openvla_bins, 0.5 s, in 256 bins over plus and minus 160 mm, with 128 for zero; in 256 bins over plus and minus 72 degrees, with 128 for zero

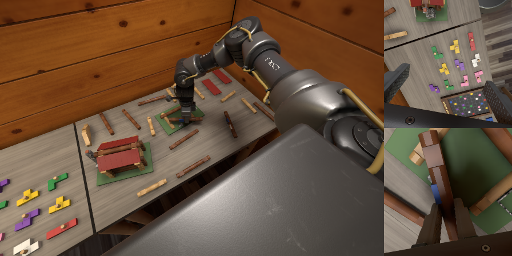R -27 -49 824, 0 58 82, -2 -82 58, 20. L -497 7 284, 0 57 82, 0 82 -57, 110. Base. Camera 1501, 0 -57 -82

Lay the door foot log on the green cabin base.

112 115 137 128 100 87 30 128 128 128 128 128 128 255 128 128 128
